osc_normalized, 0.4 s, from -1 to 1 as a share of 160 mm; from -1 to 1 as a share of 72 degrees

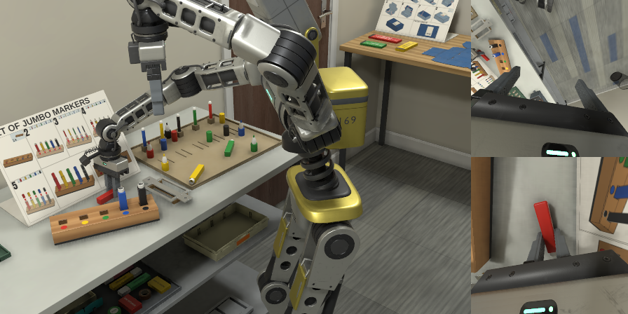R 574 -241 15, 6 6 -100, 71 -71 0, 20. L 389 259 517, 0 0 -100, 0 100 0, 110. Base. Camera 364 1323 935, -10 -88 -47, -99 14 -4

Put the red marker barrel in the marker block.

[-0.003, -0.003, 0.006, 0.011, -0.011, 0.001, 0.29, 0.000, 0.000, 0.000, 0.000, 0.000, 0.000, -1.00, 0.000, 0.000, 0.000]
